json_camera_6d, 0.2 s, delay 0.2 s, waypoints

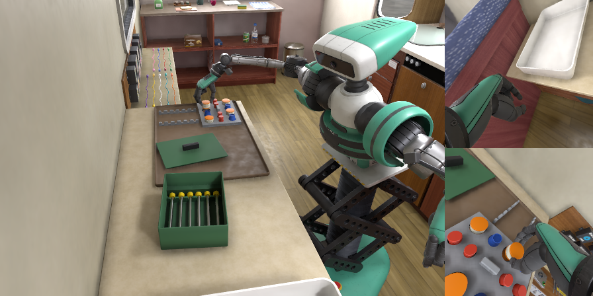R -80 -226 1674, 0 85 53, -94 18 -29, 34, tips 15 22 124, 23 70 125, 6 71 125, -10 42 56, -22 42 51. L 424 226 711, 0 84 54, 52 -46 72, 4, tips 15 -33 124, 16 -61 125, 6 -43 74, -10 -40 66, -21 -39 60. Base. Camera 779, 0 -84 -54
{"right": {"position": [-0.080, -0.226, 1.674], "rotation": [0.338, 0.503, -0.795, -0.941, 0.180, -0.287], "gripper": 0.034, "thumb": [0.015, 0.022, 0.124], "index": [0.023, 0.070, 0.125], "middle": [0.006, 0.071, 0.125], "ring": [-0.010, 0.042, 0.056], "little": [-0.022, 0.042, 0.051]}, "left": {"position": [0.424, 0.226, 0.711], "rotation": [-0.857, -0.281, 0.433, 0.516, -0.460, 0.723], "gripper": 0.004, "thumb": [0.015, -0.033, 0.124], "index": [0.016, -0.061, 0.125], "middle": [0.006, -0.043, 0.074], "ring": [-0.010, -0.040, 0.066], "little": [-0.021, -0.039, 0.060]}, "base": [0.000, 0.000, 0.000]}

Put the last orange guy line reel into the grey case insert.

{"right": {"position": [-0.080, -0.220, 1.680], "rotation": [0.337, 0.505, -0.794, -0.941, 0.180, -0.285], "gripper": 0.020, "thumb": [0.016, 0.034, 0.121], "index": [0.023, 0.065, 0.123], "middle": [0.006, 0.065, 0.123], "ring": [-0.010, 0.043, 0.056], "little": [-0.021, 0.041, 0.051]}, "left": {"position": [0.424, 0.227, 0.711], "rotation": [-0.857, -0.281, 0.433, 0.516, -0.460, 0.723], "gripper": 0.004, "thumb": [0.015, -0.033, 0.124], "index": [0.016, -0.061, 0.125], "middle": [0.006, -0.043, 0.074], "ring": [-0.010, -0.040, 0.066], "little": [-0.021, -0.039, 0.060]}, "base": [0.000, 0.000, 0.000]}
